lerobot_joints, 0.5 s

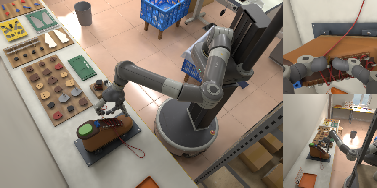R joints -65 93 -94 99 -28 -97 -22, 734 230 177, 45 29 -84, -83 -22 -52, 8, tips 0 -17 158, 30 124 157, 0 14 160, -30 123 159. Torso joints 866. Base. Camera 701 771 1128, -16 -55 -82, -98 21 5
{"j1.pos": -65.0, "j2.pos": 93.3, "j3.pos": -94.1, "j4.pos": 98.6, "j5.pos": -28.1, "j6.pos": -97.3, "j7.pos": -22.4, "grip.pos": 5, "thumb_x.pos": 0.0, "thumb_y.pos": -16.7, "thumb_z.pos": 157.8, "index_x.pos": 30.3, "index_y.pos": 124.5, "index_z.pos": 157.2, "middle_x.pos": 0.0, "middle_y.pos": 14.3, "middle_z.pos": 160.0, "ring_x.pos": -30.3, "ring_y.pos": 122.8, "ring_z.pos": 158.8, "t1.pos": 865.8, "forward.pos": 0.0, "left.pos": 0.0, "turn_left.pos": 0.0}

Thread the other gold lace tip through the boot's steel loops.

{"j1.pos": -65.5, "j2.pos": 93.0, "j3.pos": -93.5, "j4.pos": 99.1, "j5.pos": -27.8, "j6.pos": -97.0, "j7.pos": -22.0, "grip.pos": 5, "thumb_x.pos": 0.0, "thumb_y.pos": -16.4, "thumb_z.pos": 157.7, "index_x.pos": 30.3, "index_y.pos": 125.2, "index_z.pos": 157.3, "middle_x.pos": 0.0, "middle_y.pos": 14.6, "middle_z.pos": 159.9, "ring_x.pos": -30.3, "ring_y.pos": 125.6, "ring_z.pos": 155.9, "t1.pos": 865.8, "forward.pos": 0.0, "left.pos": 0.0, "turn_left.pos": 0.0}
